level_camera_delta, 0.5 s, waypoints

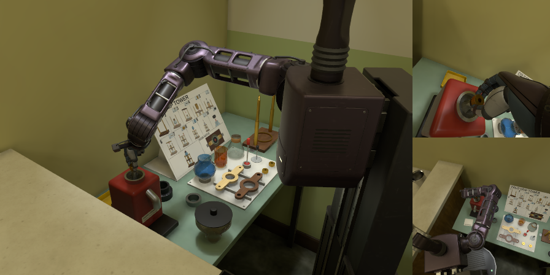R -229 609 882, 0 100 -1, -49 1 87, 18, tips 14 24 104, 20 54 105, 6 54 106, -8 36 47, -18 35 43. Base. Camera 860, 0 50 87, 100 0 0

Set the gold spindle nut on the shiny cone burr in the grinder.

R499500501501605499486t502514496i499494498m499492497r500499500l501499501 B500500500
